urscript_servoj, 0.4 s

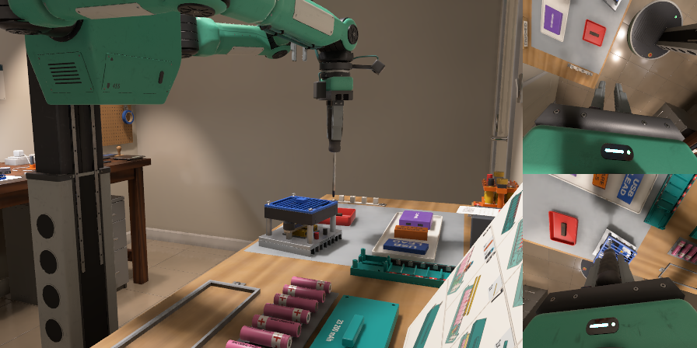R joints 89 2 -98 77 -89 82 -137, 588 107 245, -1 1 -100, 53 -85 -1, 29. L joints 95 73 -70 128 107 -108 -16, 415 341 441, 0 -1 -100, -96 -27 0, 18. Torso joints 794. Base. Camera 877 -852 309, -43 89 -15, 90 44 -1
servoj([1.5548, 0.0389, -1.7038, 1.3473, -1.5484, 1.4289, -2.3957]) # right
rq_move(188) # right
servoj([1.6545, 1.2669, -1.2305, 2.2260, 1.8588, -1.8767, -0.2864]) # left
rq_move(214) # left
set_torso([0.794])
set_base([0.000, 0.000, 0.0000])

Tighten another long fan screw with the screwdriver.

servoj([1.5519, 0.0362, -1.7043, 1.3405, -1.5461, 1.4303, -2.3999]) # right
rq_move(255) # right
set_base([0.000, 0.000, -0.0002])
